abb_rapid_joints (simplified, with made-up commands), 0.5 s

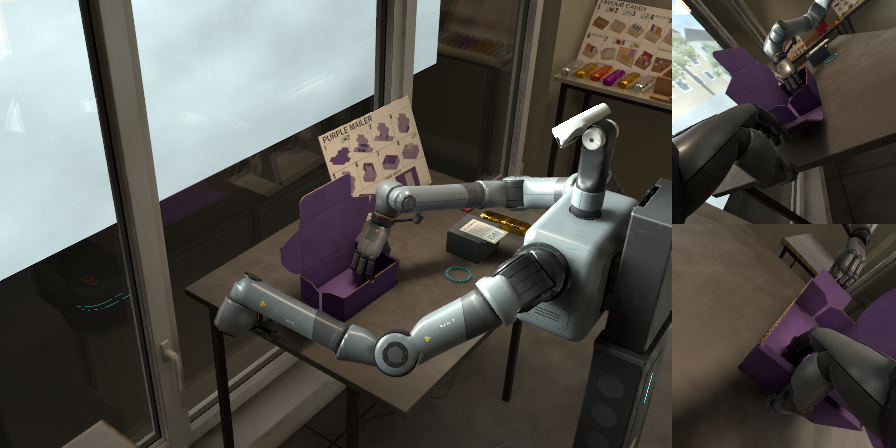R joints 56 33 -53 90 77 -72 -31, 572 10 23, 2 -13 -99, 4 99 -13, 52, tips 17 12 123, 27 80 124, 6 81 124, -16 81 121. L joints 35 47 6 61 95 -100 -77, 591 393 66, 8 -32 -94, -22 92 -33, 37, tips 18 -22 123, 26 -73 124, 6 -79 124, -16 -81 121. Torso joints 576. Camera -402 1477 1263, 51 -68 -53, -80 -60 0
T_ROB_R: MoveAbsJ [55.9,32.6,-52.6,90.0,77.5,-71.7,-31.0], v10, fine, tool0;
T_ROB_R: g_MoveTo 51.7;
T_ROB_R: Set_thumb [16.9,11.9,123.3];
T_ROB_R: Set_index [26.5,79.6,124.1];
T_ROB_R: Set_middle [5.6,80.7,124.4];
T_ROB_R: Set_ring [-15.6,80.8,121.2];
T_ROB_L: MoveAbsJ [35.0,46.8,6.4,61.4,94.8,-100.1,-76.7], v10, fine, tool0;
T_ROB_L: g_MoveTo 36.8;
T_ROB_L: Set_thumb [17.6,-22.4,123.0];
T_ROB_L: Set_index [25.9,-72.5,124.2];
T_ROB_L: Set_middle [5.6,-78.7,124.4];
T_ROB_L: Set_ring [-15.7,-81.4,121.2];
Set_torso [576.3];

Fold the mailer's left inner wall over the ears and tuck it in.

T_ROB_R: MoveAbsJ [55.9,31.2,-54.9,87.7,75.4,-71.1,-30.7], v20, fine, tool0;
T_ROB_R: g_MoveTo 62.6;
T_ROB_R: Set_thumb [16.8,12.4,123.3];
T_ROB_R: Set_index [28.6,102.9,122.7];
T_ROB_R: Set_middle [5.6,81.0,124.5];
T_ROB_R: Set_ring [-15.3,81.0,121.2];
T_ROB_L: MoveAbsJ [38.0,45.1,4.7,68.6,96.4,-102.9,-69.6], v150, fine, tool0;
T_ROB_L: g_MoveTo 54.5;
T_ROB_L: Set_thumb [17.0,-12.4,123.8];
T_ROB_L: Set_index [27.2,-85.3,124.6];
T_ROB_L: Set_middle [5.6,-80.7,124.5];
T_ROB_L: Set_ring [-15.8,-80.8,121.2];
Set_torso [574.9];
